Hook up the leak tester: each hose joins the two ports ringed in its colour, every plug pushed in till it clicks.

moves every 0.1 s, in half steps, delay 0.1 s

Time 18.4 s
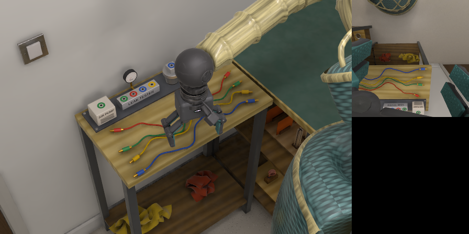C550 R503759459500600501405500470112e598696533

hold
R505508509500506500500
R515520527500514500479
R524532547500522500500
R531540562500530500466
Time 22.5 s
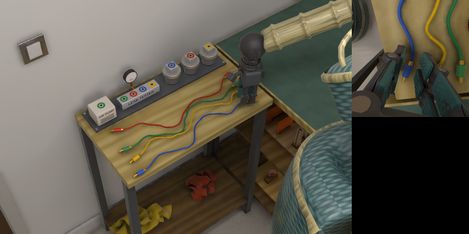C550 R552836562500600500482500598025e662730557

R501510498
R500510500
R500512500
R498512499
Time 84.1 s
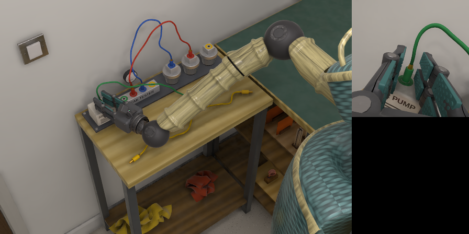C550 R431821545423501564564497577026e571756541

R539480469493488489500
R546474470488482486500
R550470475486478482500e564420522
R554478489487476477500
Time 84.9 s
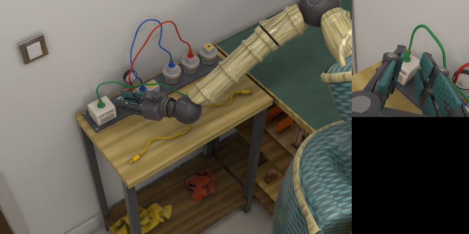C550 R451814539413528540541496591026e595731549

R565504537491476473500
R560504537492476471500
R560506537493476469500
R563506536496478469500
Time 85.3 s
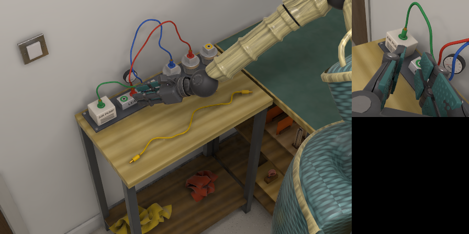C550 R464814547415547522523496597026e609716549

R563504536496478469500
R561504535497480468500
R561506535499480469500
R560506537500482467500
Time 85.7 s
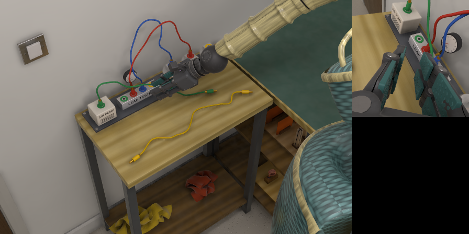C550 R478816554425566508506495600026e612700542

R560508537501484466500
R561506535503484464500e456446446
R563508533503486464500
R563508536503488464500
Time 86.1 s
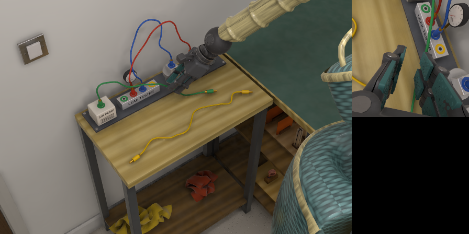C550 R489817561440580500493494600026e607688532

R560512534503488464500
R554516532504490462500
R551524529504492462500
R545532527504494462500
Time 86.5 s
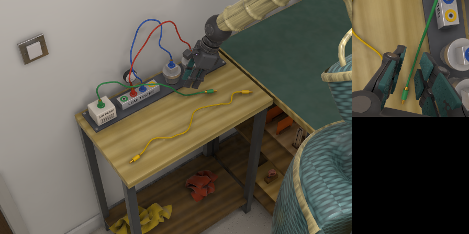C550 R504820568465594497482496598026e596683522

R538542522505494464500
R531546519505496468500e424530474
R522544514504498472500e446534491
R517536511502498481500e469530501
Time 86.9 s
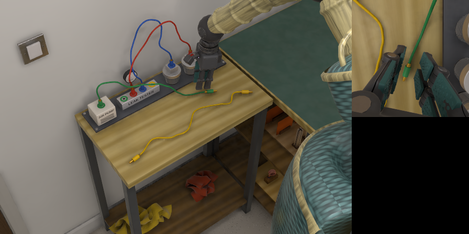C550 R513828573490599498477499597026e580686516

R511528506501500488500e484522505
R504514501e492512504
Re496502499
hold
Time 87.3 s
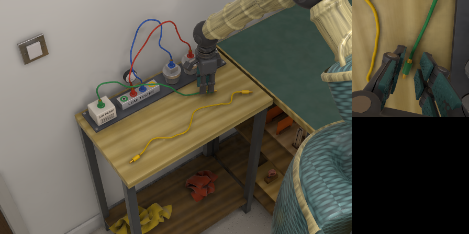C550 R515834575499600499477501597026e576691517

R500500500
R500502500
R497506500e501506506
R496514499501502498500e503512512
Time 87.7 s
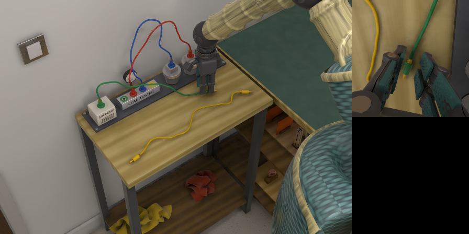C550 R515834575499600499477500597026e576691516

R497526500e507518521
R498532499e502520520
R500524500e497514510
R500512500
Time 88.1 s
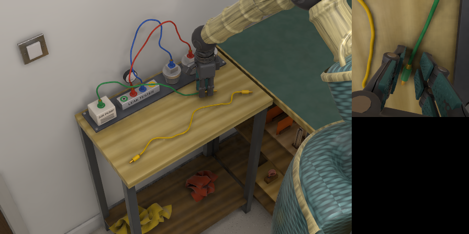C550 R514839575500600500478500598026e576695520

R501508498
hold
R501508498498500499474
hold
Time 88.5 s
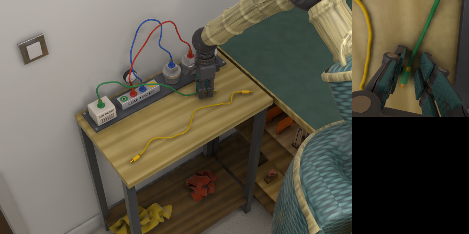C550 R514840575499600500478499598025e576695520

hold
hold
hold
hold
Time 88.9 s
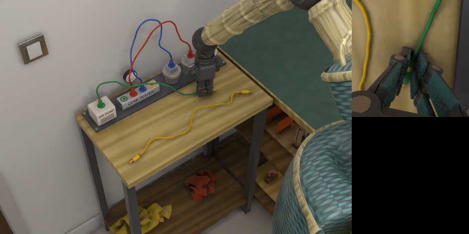C550 R514840575499600500478499598012e576695520

hold
R501492496500498500500
R496476495500498503500
R491458495500498510500
R486450492502496517500
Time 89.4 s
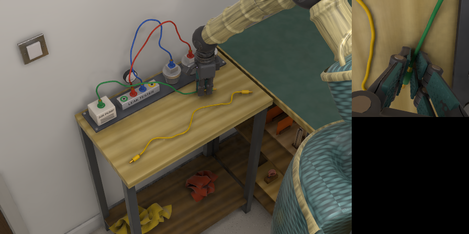C550 R514837574498600501477499597012e577694519

R479448488503496525500
R475450483503494532500
R469454481502494537500
R466460481501496538500
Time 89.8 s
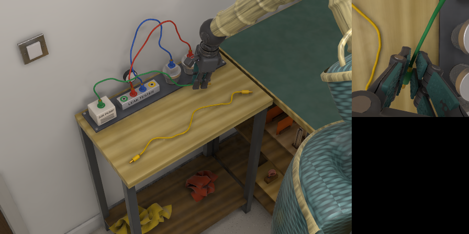C550 R510827572481598503475493596012e588685521

R462470481501498538500
R456476478499500540500
R454484477498502539500
R454490477496504538500
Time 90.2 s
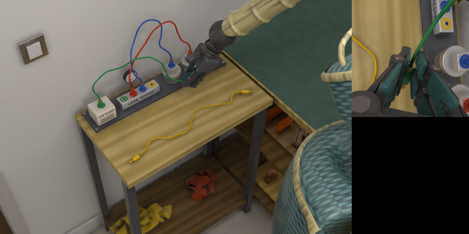C550 R500820567451587503477484596012e605685529

R453492476495506539500
R451490475495508539500
R452490478496512538500
R451492475495514536500
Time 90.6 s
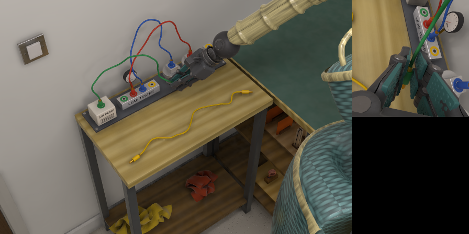C550 R490817562430571504487482597012e619697541

R450492476493516535500
R452494478493518532500e523584543
R453494476494522531500e503576532
R451494475494526531500e490570525
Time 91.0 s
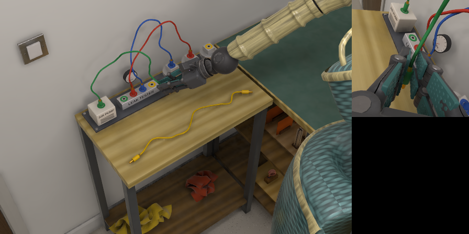C550 R480816557416552511504485599012e626713551

R450494476494528528500
R450496476496528525500
R448496475498530522500
R448496472497532520500
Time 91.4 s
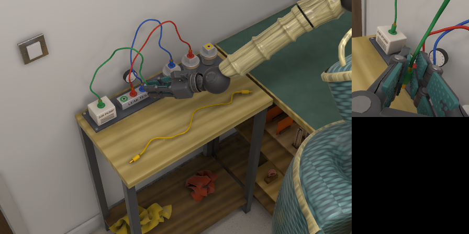C550 R470814552411536527526492596012e621725555

R448496475498534519500
R453500482501534516500
R456504491502536514500e418532482
R462508501503538512500e418536479
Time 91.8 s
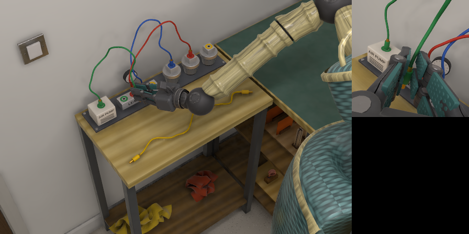C550 R459814548416525548550498587012e606734554

R467514513506538512500e423540478
R473520522507536508500e430544479
R475522529507534508500e432548477
R475520529506530505500
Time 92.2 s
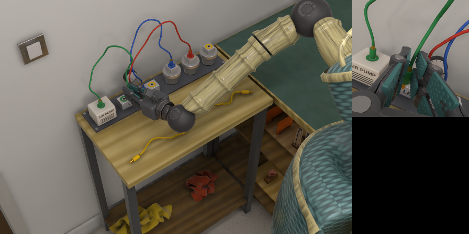C550 R453817552431517570571500570012e589742549

R476518527506524502500
R479514527503518502500
R483510522503508502500
R487506517
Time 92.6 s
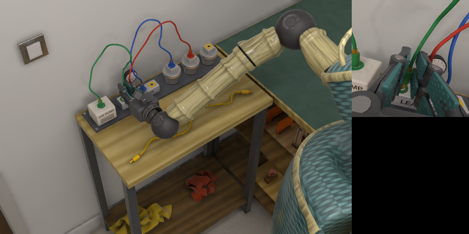C550 R448820557442513580581500558012e579750545

R493502509500500500500
R498500503
hold
hold
R499504502
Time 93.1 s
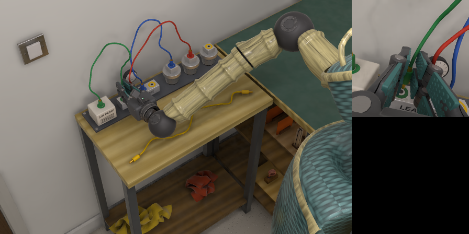C550 R447820559443512581582500558012e578752545

R497510500
R498510499
R498508499
R500508500
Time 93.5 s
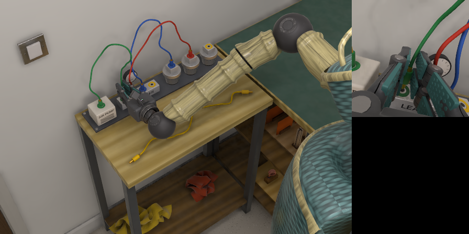C550 R446822559443512581582500558012e577753544

R500510500
R500510500
R501512498
R500520500
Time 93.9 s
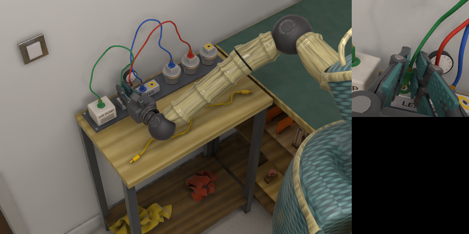C550 R446824559443512581582500558012e577754544

R500528500
R500538500
R500540500
R499540502
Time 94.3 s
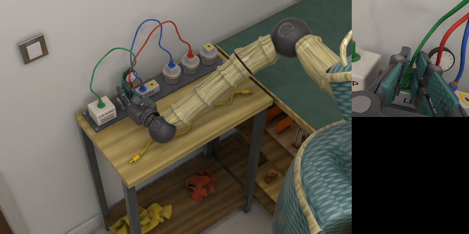C550 R447826559443509581582500558012e576757544

R499536502
R499514502
R499498502
R499494502e503480500
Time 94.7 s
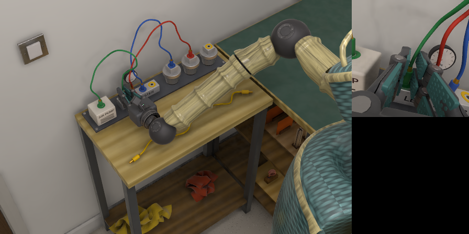C550 R446827559443510581582500558012e576758544

hold
hold
hold
hold
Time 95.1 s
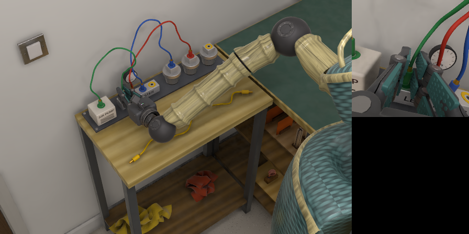C550 R446827559443512581582500558012e576756544

R500498500500500500514
R500500500
R502500497
R503502492
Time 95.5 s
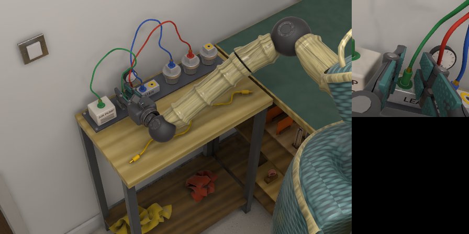C550 R446827559443512581582500558026e576756544

R511498483501500498500
R519494472501500496500
R528484461499498489500
R533476455498498480500
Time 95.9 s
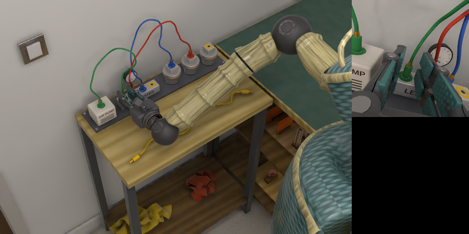C550 R449826555443513581581498558026e577754544

R540472455496496472500
R547474463494494465500
R558480484493494464500
R569486503490494464500
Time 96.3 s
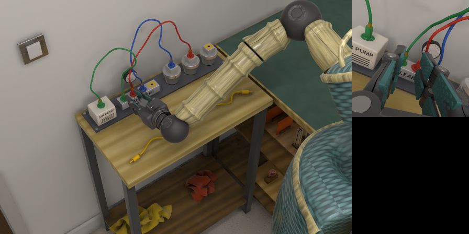C550 R459820546445528578577482561026e581742545

R573494516488494463500e558428510
R577498524487494465500e564430509
R579500528484492465500
R581502530483490464500
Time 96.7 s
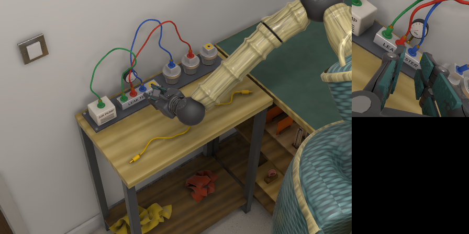C550 R475819550451549572568468567026e594727547

R581500530481490465500
R579502528480490467500
R578502530480490467500
R581502530479488468500
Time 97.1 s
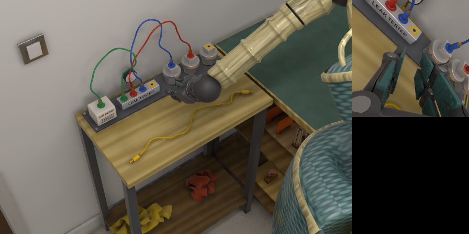C550 R492820557461569561553463576026e609715548

R582500528478486470500
R579500528476486472500
R581502530478484473500
R581502530477482474500e572492505
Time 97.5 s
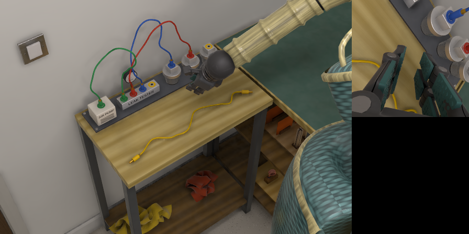C550 R508820562471583548539465585026e624705547

R582502528476482476500e575506510
R580504527476482476500e573516514
R578510527476480476500
R572516525476478479500
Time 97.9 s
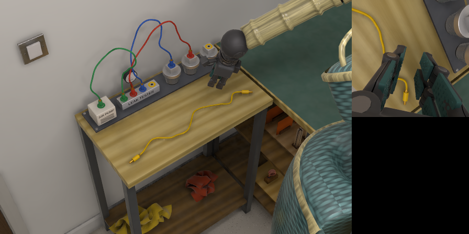C550 R528821569483595527519476595026e640706549

R566528523476476479500
R559540518478476480500
R547546514481478485500
R535544510484480488500
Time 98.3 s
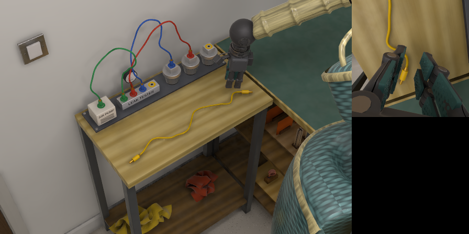C550 R541828573494600508499492600026e650714553

R525538507489486491500
R515528504494492495500
R504516501
R500504500
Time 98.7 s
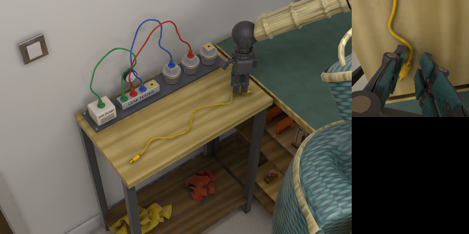C550 R546835574499600500489500599026e652722556

hold
hold
R504504498501502498505
R507508498501504498500
R505506496
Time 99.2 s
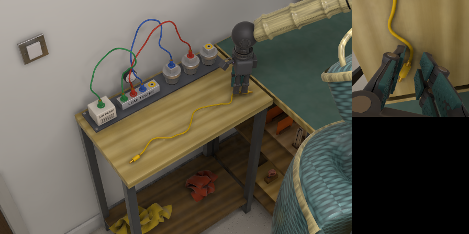C550 R547836574500600500490500599027e652722556

R502504497
R501512498
R500522500
R500520500
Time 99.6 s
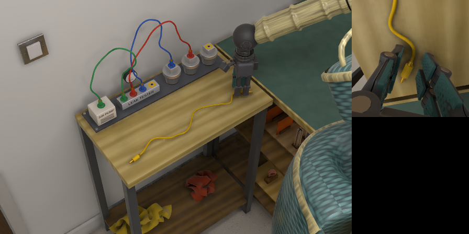C550 R548838574500600500491500600031e652723556

R498512499
R498506499
hold
R500502500500500500469
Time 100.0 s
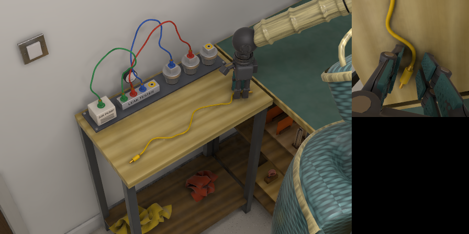C550 R547841574500600501491499600031e651724557

hold
hold
hold
hold
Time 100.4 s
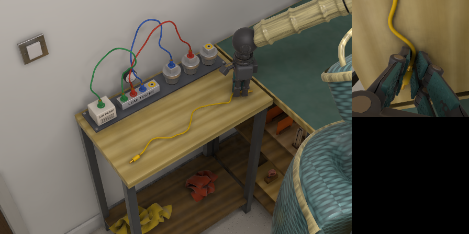C550 R547841574500600501491499600012e651724557

hold
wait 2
R500486500499500502500
R500470500499500504500
R499454504499500512500
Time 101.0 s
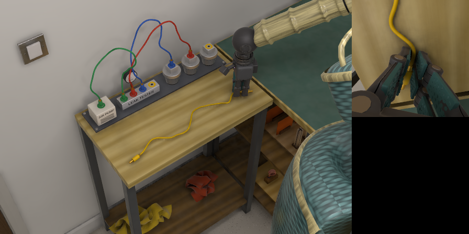C550 R547840574500600500491500600012e652724556

R495446509495498519500
R496444515494498528500
R495448519494498534500
R496450522495500536500
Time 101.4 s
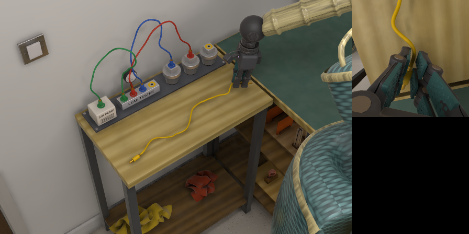C550 R547830575489599498490501599012e663724555

R493454525493502538500
R490460533493504538500
R489464537493504538500
R487466540495506539500
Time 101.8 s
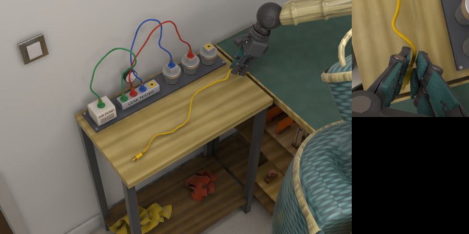C550 R545819581460592494490503599012e679731554

R487470540495510539500
R485472542498512539500
R485472542498514539500
R487472540499514537500
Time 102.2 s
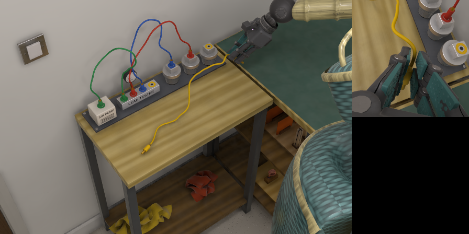C550 R543812590436576494495504600012e690743553

R487474540500516536500
R487474540500518536500
R486474537503518535500
R486478535506520535500
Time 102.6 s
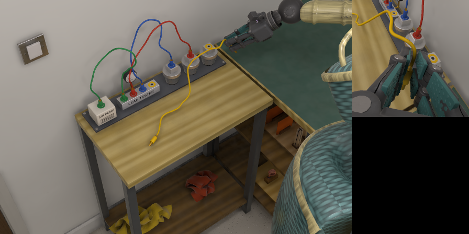C550 R540806599418557502506505600012e697755551

R484484531506520535500
R479494524507520533500
R477506517508522532500
R473514512511522531500
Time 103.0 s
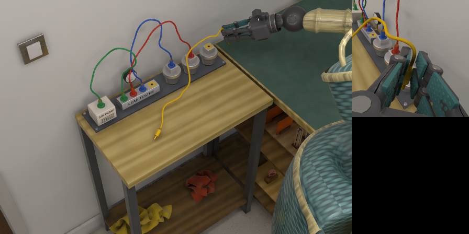C550 R537803607408534517519503598012e700764551

R473518509512522530500
R471522508515522527500
R471520508513520523500e463520515
R468516508509514517500e465532513
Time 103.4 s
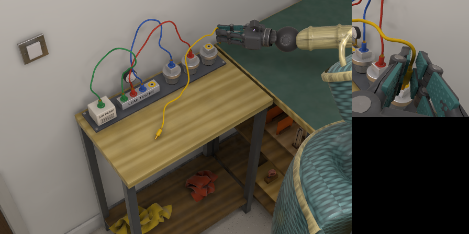C550 R531806610407511534534500594012e695768553

R471514511507510513500
R474510510505506506500
R478506508
R485502503
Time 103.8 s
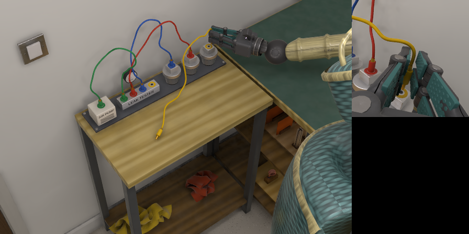C550 R525809612409500542542499591012e688774555

hold
hold
hold
hold
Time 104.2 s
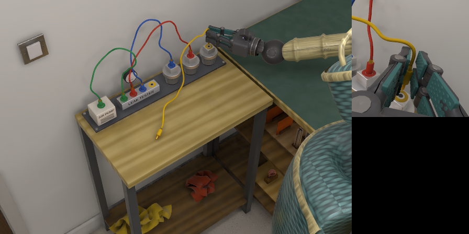C550 R523810613409500542542498591012e686774556

hold
R500506500
R500512500
R500512500
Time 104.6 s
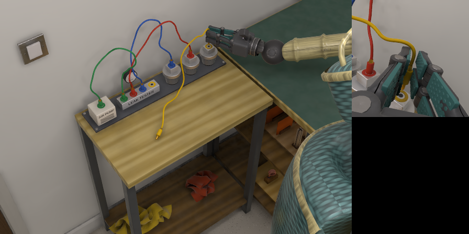C550 R523810613409500542542498591012e686774556

R500510500
R501508498
R500510497
R498510499
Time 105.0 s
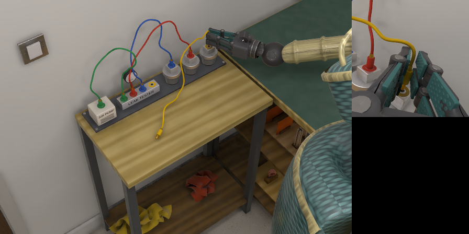C550 R523813613409500542542498591012e686776556

R498512499
R500520500500500500500
R498528499
R498538499
